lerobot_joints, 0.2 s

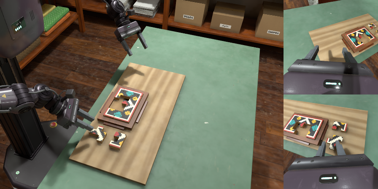R joints 79 72 -119 131 -6 -41 -90, 450 -162 889, 67 26 -70, 35 -94 -1, 33. L joints 57 91 -80 126 -19 -10 -99, 490 256 956, 66 -40 -64, -51 -86 0, 80. Torso joints 738. Base. Camera 829 -714 1668, -22 68 -70, 95 32 2
{"right_j1.pos": 79.2, "right_j2.pos": 71.6, "right_j3.pos": -119.2, "right_j4.pos": 131.3, "right_j5.pos": -6.0, "right_j6.pos": -41.4, "right_j7.pos": -89.9, "right_grip.pos": 30, "left_j1.pos": 56.9, "left_j2.pos": 91.5, "left_j3.pos": -80.5, "left_j4.pos": 126.4, "left_j5.pos": -18.8, "left_j6.pos": -9.5, "left_j7.pos": -98.9, "left_grip.pos": 73, "t1.pos": 738.2, "forward.pos": 0.0, "left.pos": 0.0, "turn_left.pos": 0.0}

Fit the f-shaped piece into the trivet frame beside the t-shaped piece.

{"right_j1.pos": 75.3, "right_j2.pos": 65.8, "right_j3.pos": -116.6, "right_j4.pos": 132.5, "right_j5.pos": -7.2, "right_j6.pos": -57.9, "right_j7.pos": -78.3, "right_grip.pos": 30, "left_j1.pos": 56.9, "left_j2.pos": 91.5, "left_j3.pos": -80.5, "left_j4.pos": 126.4, "left_j5.pos": -18.8, "left_j6.pos": -9.5, "left_j7.pos": -98.9, "left_grip.pos": 73, "t1.pos": 738.1, "forward.pos": 0.0, "left.pos": -0.1, "turn_left.pos": 0.0}
